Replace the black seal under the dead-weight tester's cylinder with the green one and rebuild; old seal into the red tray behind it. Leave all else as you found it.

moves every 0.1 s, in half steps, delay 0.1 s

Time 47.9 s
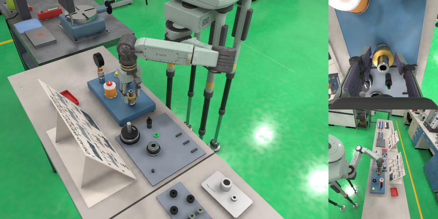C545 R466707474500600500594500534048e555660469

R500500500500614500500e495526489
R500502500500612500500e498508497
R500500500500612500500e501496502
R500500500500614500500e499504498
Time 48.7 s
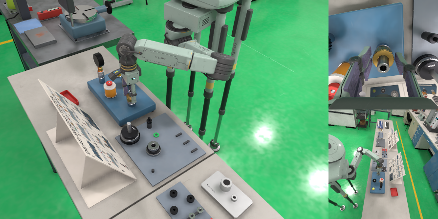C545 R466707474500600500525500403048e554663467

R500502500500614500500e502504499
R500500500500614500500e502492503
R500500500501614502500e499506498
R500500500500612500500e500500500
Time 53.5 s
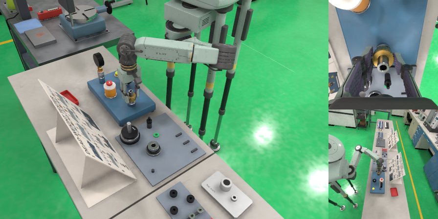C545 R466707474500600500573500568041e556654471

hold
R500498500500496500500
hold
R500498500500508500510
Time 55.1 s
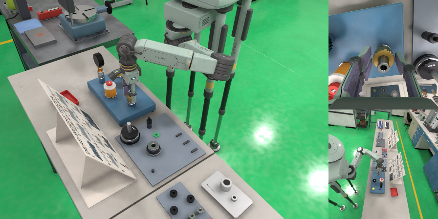C545 R466707474500600500524500403048e554664467

R500500500500614500500e499504498
R500500500500614500500e500498500
R500500500500614500500e500500500
R500500500500614500500e501496502
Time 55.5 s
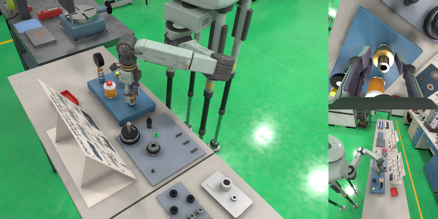C545 R466707474500600500444500417048e554663467

R500500500500612500500e501506497
R500500500500614500500e502502499
R500500500500614500500e504494502
R500500500500614500500e500500500
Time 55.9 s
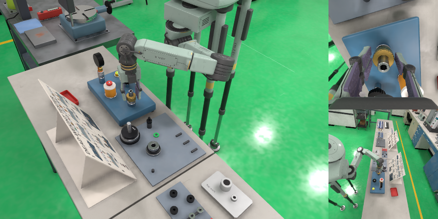C545 R466707474500600500401500485048e554663467

R500500500500614500500e500500500
R500502500500614500500e499506498
R500500500500616500500e501496502
R500500500500612500500e498508497
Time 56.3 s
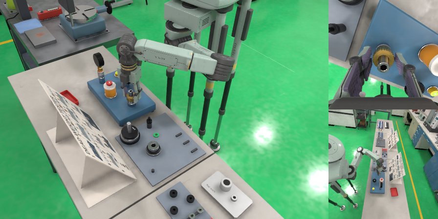C545 R466707474500600500422500563048e554664467

R500500500500614500500
R500500500500606500500e488542484
R500500500500568500500
R500500500500526500500
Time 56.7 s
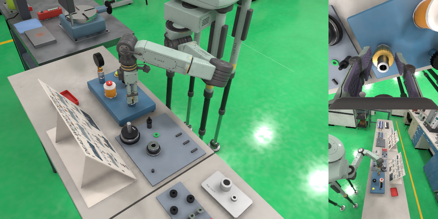C545 R466707474500600500481500598048e553670465

hold
hold
R500500500500490500483
R500500500500478500500
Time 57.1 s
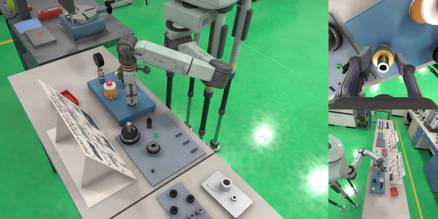C545 R466707474500600500479500598046e553670465

R500500500500444500500
R500500500500408500500e511456517
R500500500500392500500
R500498500502388499500
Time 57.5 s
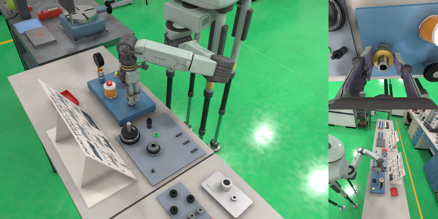C545 R466707474500600500430500572041e555663467

R500498500502388499500e509444525
R500498500500386500500e506462517
R500496500500390500500e503482508
R500496500500390500500e500500500
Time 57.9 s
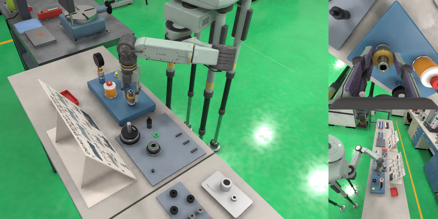C545 R466707474500600500400500498040e556655471

R500496500500390500500e500492504
R500496500500388500500e499494503
R500496500500386500500e499492503
R500496500500388500500e498498501
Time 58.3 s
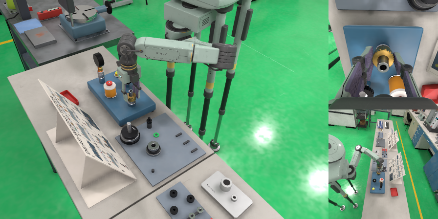C545 R466707474499600500433500426040e556654471

R500496500500388500500e497502499
R500496500502386499500e498496501
R500496500502388499500e499500498
R500496500500388500500e498496501
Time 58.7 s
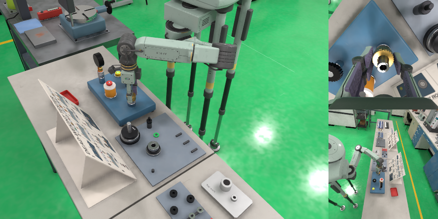C545 R466707474500600500509500400040e556654471

R500496500500388500500e497500499
R500496500500388500500e499502498
R500496500500388500500e498496501
R500496500500390500500e499502498
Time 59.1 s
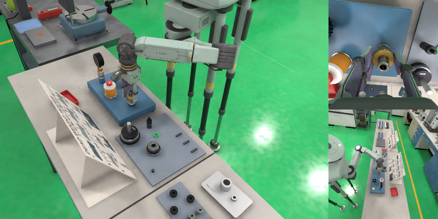C545 R466707474500600500579500439040e556654471

R500496500500388500500e500498500
R500498500502388499500e500500500
R501498502502388499500e500500500
R501496502500386500500e501498502
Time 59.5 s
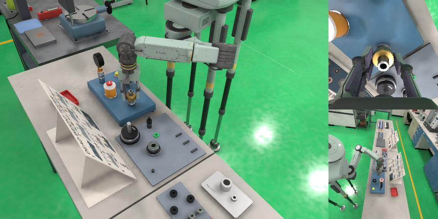C545 R466706474500600500599500516040e556654471

R500496500500388500500e502502499
R500498500500396500500e500492504
R500498500500432500500
hold
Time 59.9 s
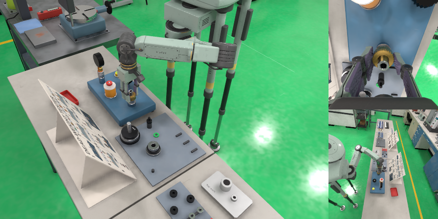C545 R466706474500600500566500575040e556652472

R500498500500496500500
hold
R500500500
R500498500
R500488500
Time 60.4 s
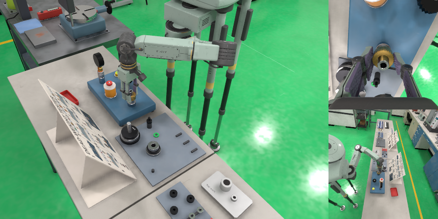C545 R466706474500600500564500577040e556652472

R500474500
R500464500
R500462500
R500460500
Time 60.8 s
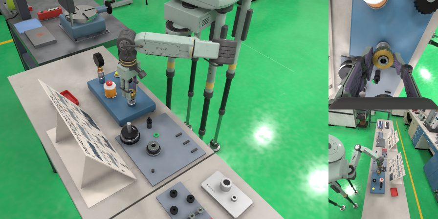C545 R466700474500600500564500576040e556649474

R502460496500502500500
R514468482500508500500e507504500
R531484462500514500500
R549500439502516499500
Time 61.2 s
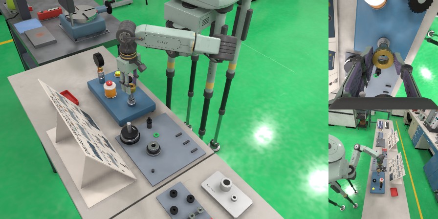C545 R468693472500600500567500574040e558650474

R562512422500516500500
R567520414500516500500
R569526410499518498500
R568530413499518498500e537528515
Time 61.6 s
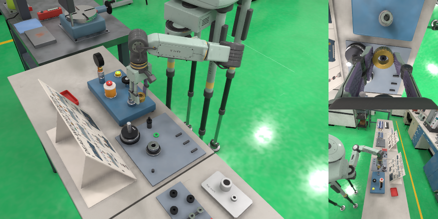C545 R481696455500600501576500565040e567658476

R569534415497518499500e533514519
R569536415497518499500e531518516
R567540414498516501500
R565544415500516500500
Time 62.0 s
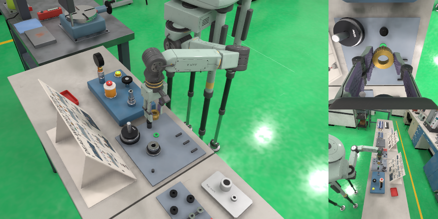C545 R495703437500600500584500555040e573663478

R564548418499518498500e512518504
R562554422497518499500e508506505
R558558426497516499500e508518502
R544564442497516499500e503530493
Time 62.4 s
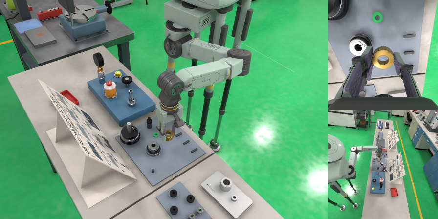C545 R509714419500600501590500544040e575668478

R528562462497516499500
R513546480497512499500
R503526493
R498510501
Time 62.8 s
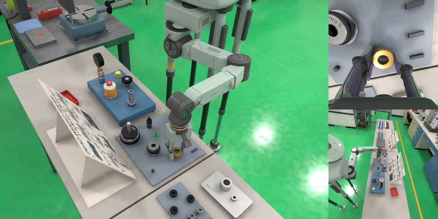C545 R514725412500600500594500535040e576673478

hold
hold
R500502500500500500511
hold
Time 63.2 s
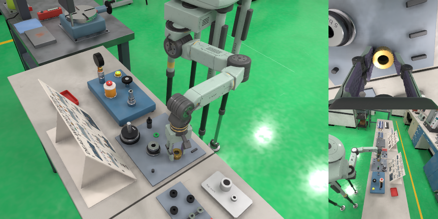C545 R514726412500600500594500535041e576673478

hold
hold
hold
hold
R498478501500500500479
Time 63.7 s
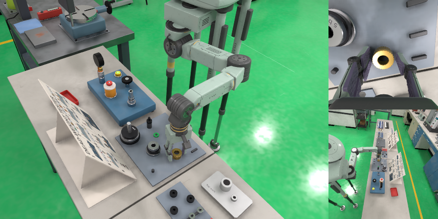C545 R514726412500600500594500535052e576673478

R497454502
R484438517
R471438537
R456442558
